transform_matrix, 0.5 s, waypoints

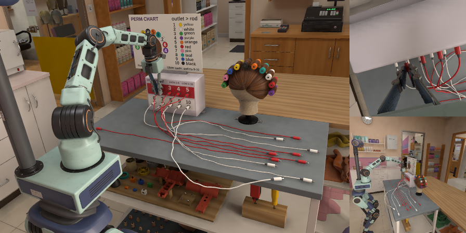R 696 81 141, 16 0 -99, 0 -100 0, 12. Base. Camera -585 -711 702, 79 43 -43, 45 -89 -8
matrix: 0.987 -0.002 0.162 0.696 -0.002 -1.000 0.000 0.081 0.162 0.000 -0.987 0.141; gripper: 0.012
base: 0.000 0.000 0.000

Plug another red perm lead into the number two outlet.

matrix: 0.984 -0.002 0.179 0.714 -0.003 -1.000 0.004 0.081 0.179 -0.004 -0.984 0.141; gripper: 0.000
